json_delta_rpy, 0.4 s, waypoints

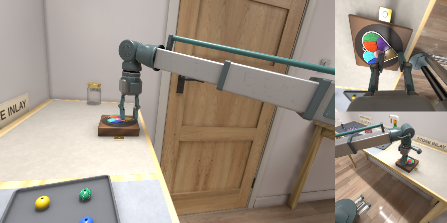R 584 -635 1012, 0 0 -100, -100 -5 0, 37. Base. Camera 751 -7 1227, -44 -85 -28, -90 43 12

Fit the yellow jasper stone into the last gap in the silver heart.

{"arm": {"position": {"x": 0.0, "y": 0.0, "z": 55.0}, "rotation": {"roll": -0.2, "pitch": 0.0, "yaw": 0.5}, "grip": 0.80}, "base": {"forward": 0.3, "left": -0.1, "turn_left": 0.0}}
